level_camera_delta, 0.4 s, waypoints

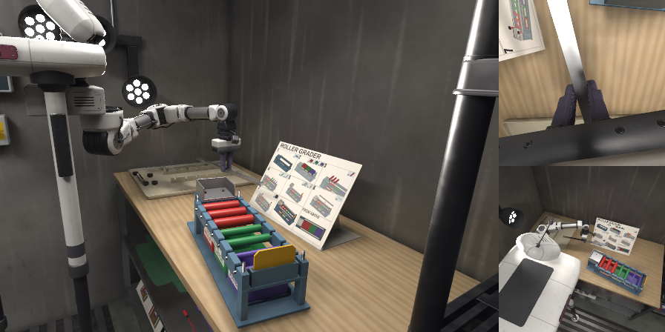R -81 351 1229, 0 100 0, -77 0 -64, 18. Base. Camera 516, 1 27 96, 100 -4 0

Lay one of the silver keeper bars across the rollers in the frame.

R567480361499527500483 B500500500
